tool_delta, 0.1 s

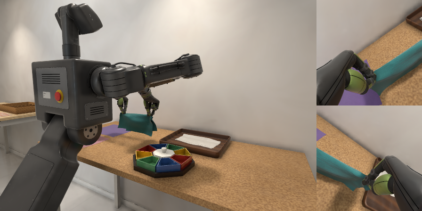R -51 214 1090, -2 100 7, 51 -5 86, 0, tips 14 51 120, 22 43 123, 6 58 125, -10 43 56, -22 42 51. L -219 217 1194, 8 100 0, -53 4 -85, 0, tips 17 -37 123, 23 -44 124, 6 -46 125, -10 -43 56, -22 -41 51. Base. Camera 386, 0 14 99, 100 -1 0

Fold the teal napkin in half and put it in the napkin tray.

R500500500t506523486i496488493m500485492r500500500l500500500 L500500500t503469485i495513492m498516489r500500500l501501501 B500500500
